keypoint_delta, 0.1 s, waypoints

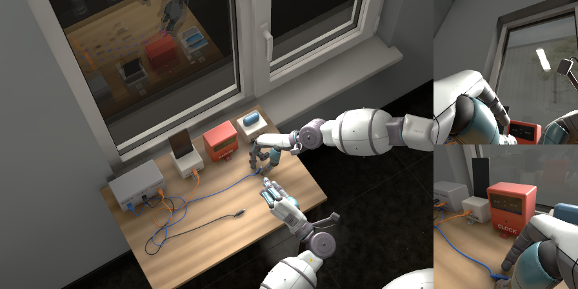R 18 1927 920, -37 82 -43, -75 1 67, 7, tips 23 38 153, 23 77 155, 9 54 93. L 54 1849 819, -39 26 88, 65 75 6, 8, tips 22 -38 153, 24 -78 155, 9 -54 93. Base. Camera 1946, -6 88 46, 100 7 0

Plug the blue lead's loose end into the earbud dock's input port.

R501501497497501507507501498t499506500i501492500m500500500 L486514514522504504515498507t500500500i500500500m500500500 B500500500
